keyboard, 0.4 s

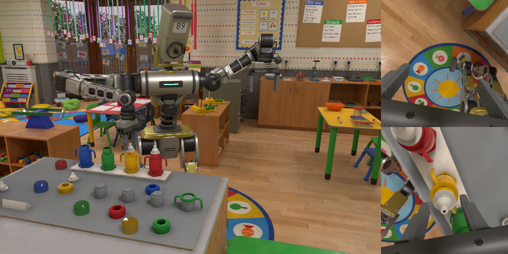R -262 431 1239, 0 100 0, -45 0 -89, 50. L 329 201 1356, 0 100 0, -98 0 -21, 110. Base. Camera 571, 0 27 96, 100 0 0

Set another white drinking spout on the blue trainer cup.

R> a45 r37 s15 k1 e7 l2
